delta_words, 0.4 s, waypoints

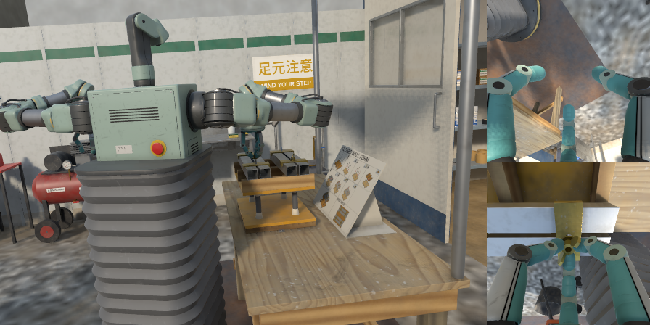R 23 273 1432, 0 100 -1, -40 0 -92, 12, tips 0 -15 146, 13 7 146, -10 6 146. L -647 223 1528, 0 100 0, -100 0 4, 68, tips 0 42 147, 36 -21 147, -36 -21 147. Base. Camera 537, -1 21 98, 100 7 0

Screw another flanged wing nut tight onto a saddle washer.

R down 9 tipaway 0 close 12t501509496i491492495m505497498 L right 0 tipaway 0 open 1t500500500i500500500m500500500 B500500500
